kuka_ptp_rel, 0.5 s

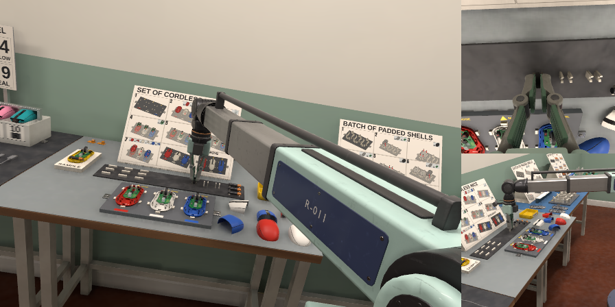R joints 67 87 190 189 0 -88 22, 371 -772 838, 0 0 -100, -100 -1 0, 6. Torso joints 613. Camera 290 207 1275, -2 -94 -33, -99 -3 16

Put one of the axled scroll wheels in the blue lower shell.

PTP_REL {A1 -0.21, A2 1.87, A3 -0.8, A4 -0.8, A5 -0.01, A6 -1.88, A7 0.21}
GRIP(0.1)
